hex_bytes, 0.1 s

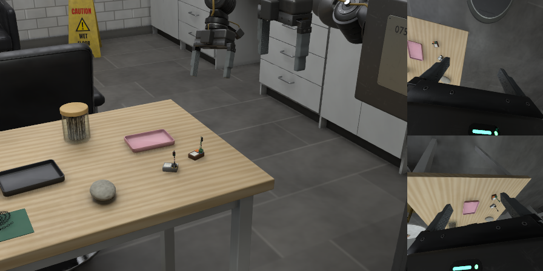R 22 468 1371, -13 89 -43, 76 -18 -62, 110. L 155 296 973, 0 100 0, 48 0 -88, 110. Camera 620, 0 44 90, 100 -1 0

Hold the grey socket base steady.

77682E88E7CE7C0714000800800800800800800000
